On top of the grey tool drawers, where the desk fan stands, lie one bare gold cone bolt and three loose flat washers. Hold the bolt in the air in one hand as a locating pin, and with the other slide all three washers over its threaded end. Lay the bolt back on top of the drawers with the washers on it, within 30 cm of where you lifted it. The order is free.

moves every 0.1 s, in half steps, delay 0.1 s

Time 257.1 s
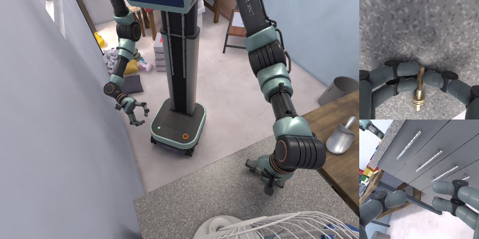C557 R451664362573522435444573461029t500476629i512523631m488523631e432609463 L562642287503600505416500554008t500515629i512490630m488489630e566584363

Lt500511500i500484500m500487500
L499496502t500508500i500487501
Lt500506501i500490501
Li500494501
hold
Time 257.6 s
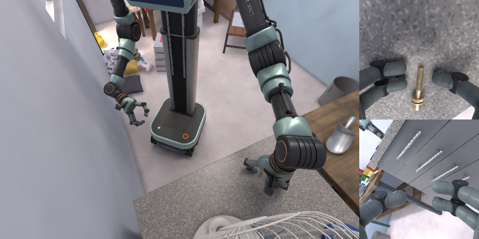C557 R451664362573522435444573461029t500476629i512523631m488523631e432609463 L562642287503600505416500554032t500525629i512476630m488477631e566584363

Li500497501
L499490504t500499500
L499474504
L499450504497500497500i500501500
L498426506489502493500i500503500
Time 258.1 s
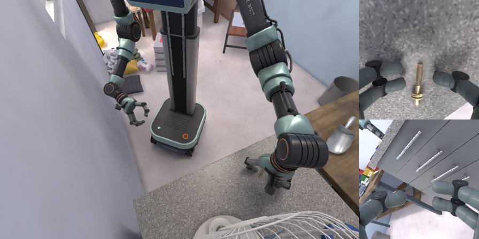C557 R451664361573522435444573461029t500476629i512523631m488523631e432609463 L562637287504600504416501554033t500525630i512473631m488476631e568583363

L496418514483504487500
L495422519476506481500
L494436523471506478500
L492444521469506477500
L494450521471506478500
